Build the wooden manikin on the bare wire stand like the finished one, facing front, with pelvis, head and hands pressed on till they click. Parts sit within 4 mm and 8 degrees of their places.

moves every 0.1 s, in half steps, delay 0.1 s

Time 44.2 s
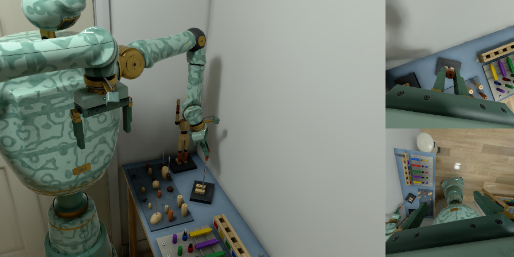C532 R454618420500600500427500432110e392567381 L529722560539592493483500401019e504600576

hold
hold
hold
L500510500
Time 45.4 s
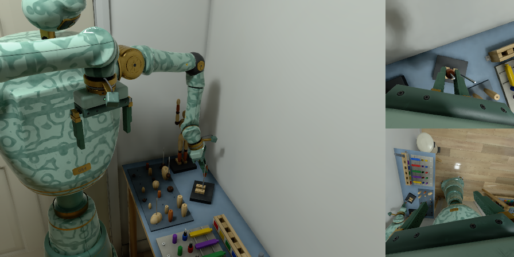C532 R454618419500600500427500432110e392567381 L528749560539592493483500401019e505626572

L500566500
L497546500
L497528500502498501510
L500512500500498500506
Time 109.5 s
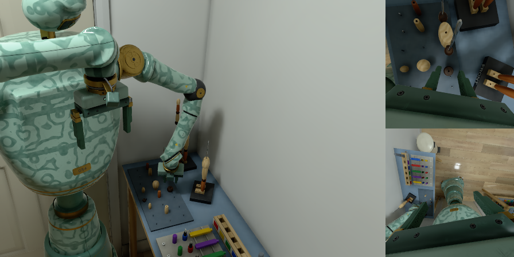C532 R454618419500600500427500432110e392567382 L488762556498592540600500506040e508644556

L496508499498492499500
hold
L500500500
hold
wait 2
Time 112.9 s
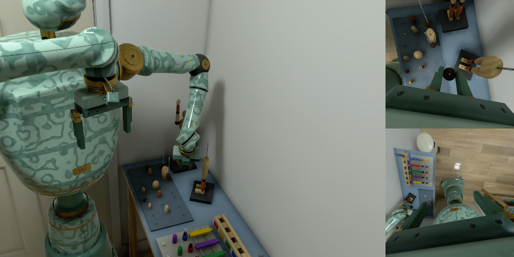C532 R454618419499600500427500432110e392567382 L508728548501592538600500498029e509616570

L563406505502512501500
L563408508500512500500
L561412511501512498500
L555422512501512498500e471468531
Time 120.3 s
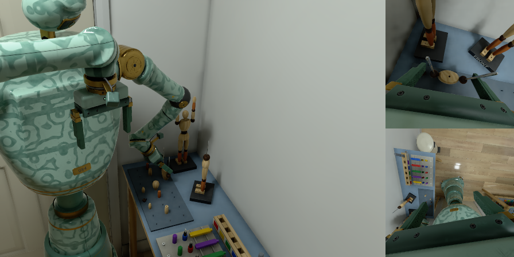C532 R454618419500600500427500432110e392567382 L483755579561575525539500408110e494655563

hold
hold
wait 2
L500510497
L499522494500502500500
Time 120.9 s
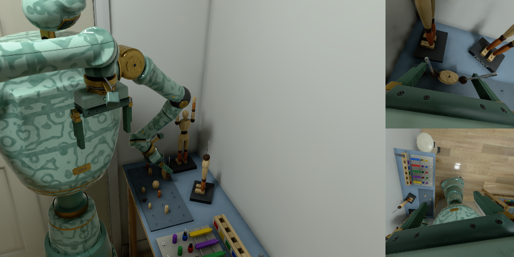C532 R454618419500600500427500432110e392567381 L483755579560576525539500408110e493656562

L498534496e488526479
L500538497
L500532497
L500522500
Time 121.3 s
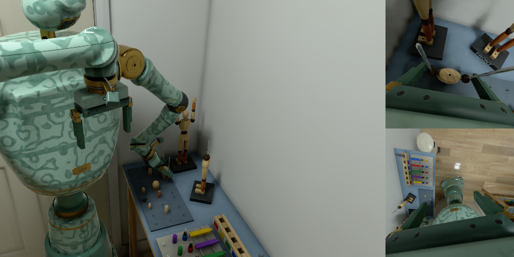C532 R454618419500600500427500432110e392567381 L483762578561576525538500408110e490661559

L500512500
hold
hold
L499498502500500500460
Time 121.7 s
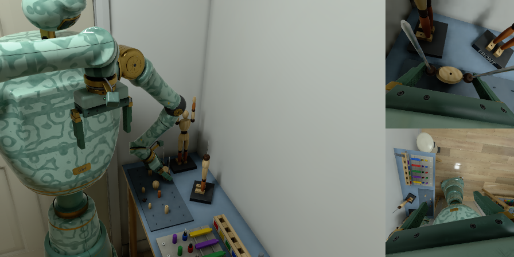C532 R454618419500600500427500432110e392567381 L483764578561576525538500408110e489662558

L499500502500500500460
L499500502502500501460
L500500500500500500490
L500500500500500500490
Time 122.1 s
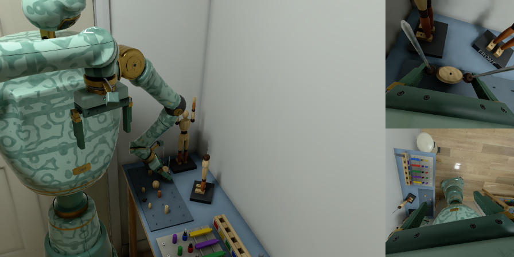C532 R454618419500600500427500432110e392567381 L483764578560576525538500407103e489662558

L500500500500500500490
hold
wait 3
L500488500
L500470500
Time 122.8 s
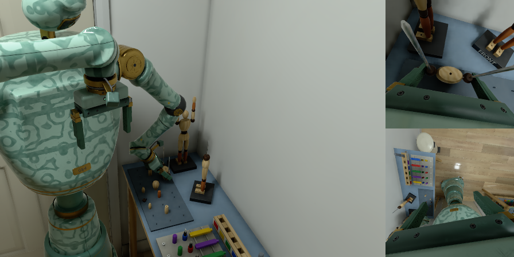C532 R454618419500600500427500432110e392567381 L483764578561576525538500408103e490662558

L500442500
L500418500
L499402502e537434534
L500396500
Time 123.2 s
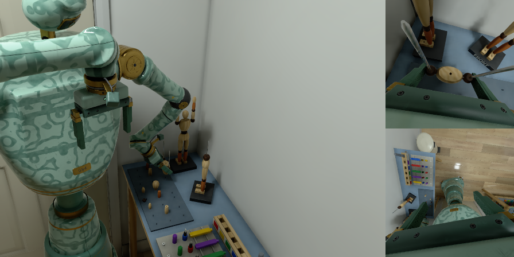C532 R454618420500600500427500432110e392567382 L483750578560576525538500408103e497650565

L500396500
L503396500
L515402496500506497500
L532406493500514497500
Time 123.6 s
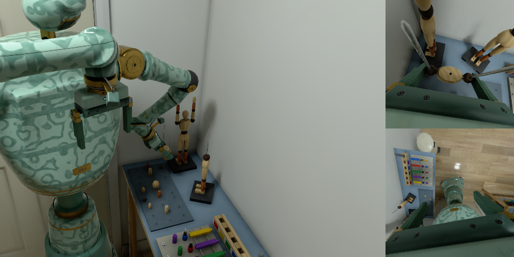C532 R454618420500600500427500432110e392567382 L483728578560576525538500408103e502633572

L553414488501520498500
L569422485500524500500
L577428481498526499500
L579430478498528499500
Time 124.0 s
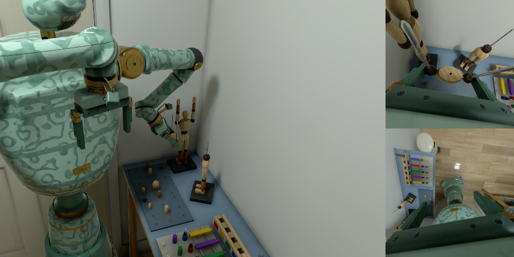C532 R454618419499600500427500432110e392567382 L495711575563576516524500403103e502609578

L580432474498528499500
L580434466498526499500
L579438461501524498500
L580442454501524498500e491418479
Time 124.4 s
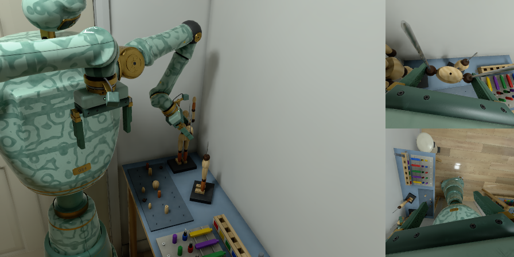C532 R454618420500600500427500432110e392567382 L512697568565576503505500400103e498585578

L576448448498524499500e493434475
L574454445498522499500
L570468447500518500500
L560484454500514500500
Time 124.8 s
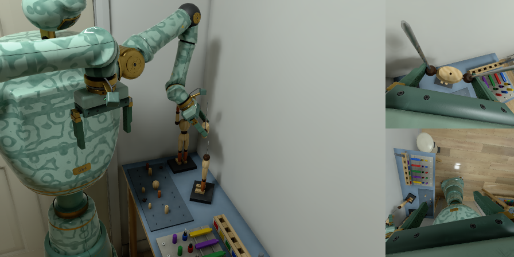C532 R454618419500600500427500432110e392567382 L530687556565576492488500401103e497574573

L542502471498510499500
L523516489
L510514497
hold
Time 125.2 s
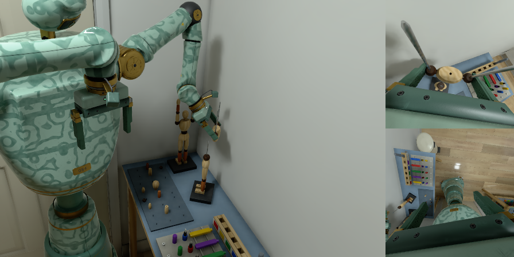C532 R454618419500600500427500432110e392567381 L537689552565576489483500401103e499576573

hold
hold
L499500502
hold
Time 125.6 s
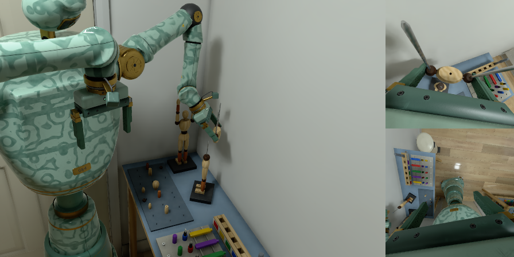C532 R454618419500600500427500432110e392567381 L537689552565575489483500401103e499576573

hold
hold
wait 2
L481500509
L466502517
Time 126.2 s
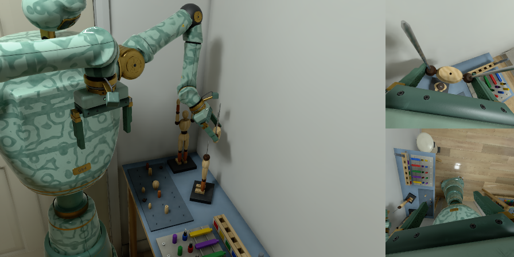C532 R454618419500600500427500432110e392567381 L536689552565575489483500401103e498576573

L464502516501502498500
L473504510
L487508505
L496512502
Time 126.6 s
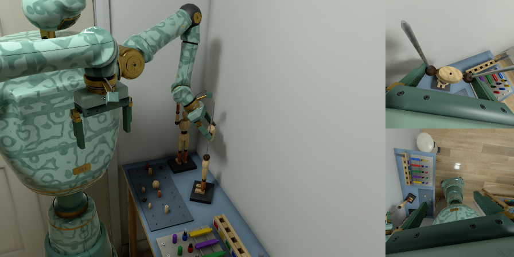C532 R454618420500600500427500432110e392567381 L530690555565575489483500402103e498578574

L499514502
L499516502
hold
hold
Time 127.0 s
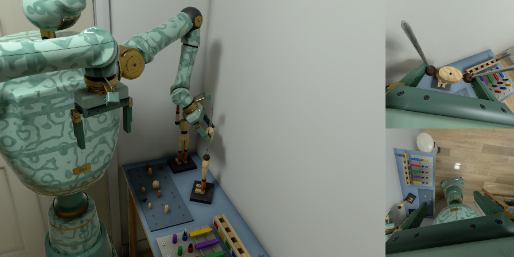C532 R454618419500600500427500432110e392567381 L529693555565575488483500402103e499581575

hold
L502510501
L502522501
L502540501
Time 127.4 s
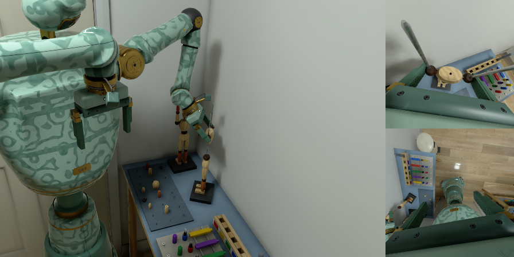C532 R454618419500600500427500432110e392567381 L530695555565575489483500402103e500583575

L502556501
L502562501
L502558501
L502542501
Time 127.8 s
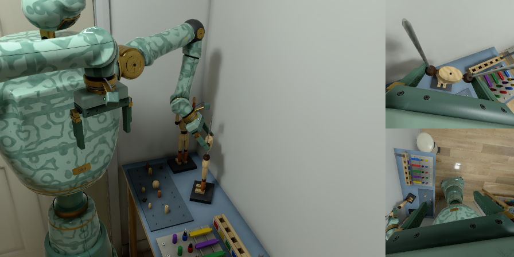C532 R454618419500600500427500432110e392567381 L530706555565575488482500402103e503596576

L500528500499500502510
L498512499
hold
hold
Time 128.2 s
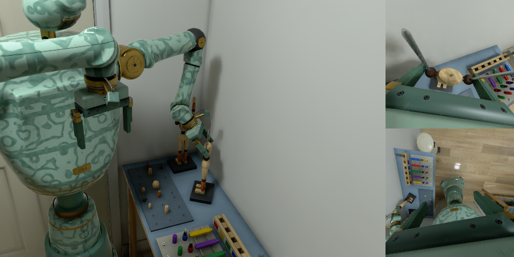C532 R454618419500600500427500432110e392567381 L530711555565575488482500402110e504599576

hold
L499500502
hold
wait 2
L492490501
